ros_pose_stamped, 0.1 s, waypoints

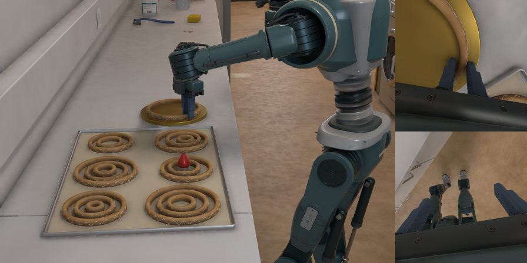R 314 -161 222, 0 0 -100, 0 -100 0, 110. L 488 126 27, 1 0 -100, -95 32 0, 20. Base. Camera -583 1612 689, 53 -76 -37, -82 -57 -1
right_pose: {position: {x: 0.3137, y: -0.1606, z: 0.2215}, orientation: {x: -1.000, y: 0.000, z: 0.000, w: 0.000}}
right_gripper: {position: 0.1100}
left_pose: {position: {x: 0.4882, y: 0.1261, z: 0.0270}, orientation: {x: -0.585, y: 0.811, z: 0.000, w: 0.003}}
left_gripper: {position: 0.0201}
base: {forward: 0.0000, left: 0.0000, turn_left: 0.000}

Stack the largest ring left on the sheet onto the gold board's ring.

left_pose: {position: {x: 0.4882, y: 0.1261, z: 0.0370}, orientation: {x: -0.581, y: 0.814, z: 0.001, w: 0.000}}
base: {forward: -0.0001, left: -0.0002, turn_left: 0.000}
